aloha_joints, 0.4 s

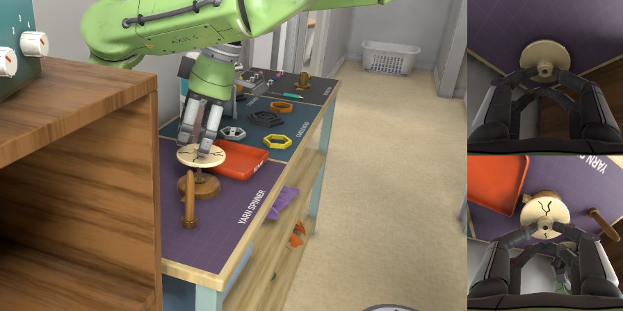R joints -42 21 18 44 156 80 71, 497 172 88, 20 16 -97, -62 79 0, 20, tips 18 -18 146, 18 19 146, -18 8 143, -18 -8 143. L joints 9 30 -3 46 144 76 128, 579 339 27, 12 25 -96, -90 44 0, 18, tips 18 17 146, 18 -17 145, -18 -6 142, -18 5 142. Torso joints 713. Camera 83 694 386, 48 -76 -43, -83 -56 5
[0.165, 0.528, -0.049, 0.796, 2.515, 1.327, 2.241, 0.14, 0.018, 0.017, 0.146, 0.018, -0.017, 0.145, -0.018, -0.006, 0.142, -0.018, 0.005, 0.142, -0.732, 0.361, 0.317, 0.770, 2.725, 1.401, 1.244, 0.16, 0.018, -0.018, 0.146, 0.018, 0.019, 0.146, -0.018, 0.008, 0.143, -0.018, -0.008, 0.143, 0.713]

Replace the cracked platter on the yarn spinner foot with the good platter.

[0.160, 0.397, 0.054, 0.986, 2.472, 1.505, 2.089, 0.03, 0.018, 0.008, 0.143, 0.018, -0.005, 0.141, -0.018, -0.004, 0.141, -0.018, 0.004, 0.141, -0.605, 0.128, 0.457, 0.978, 2.665, 1.549, 1.207, 0.04, 0.018, -0.004, 0.141, 0.018, 0.000, 0.139, -0.018, -0.001, 0.139, -0.018, 0.001, 0.139, 0.713]
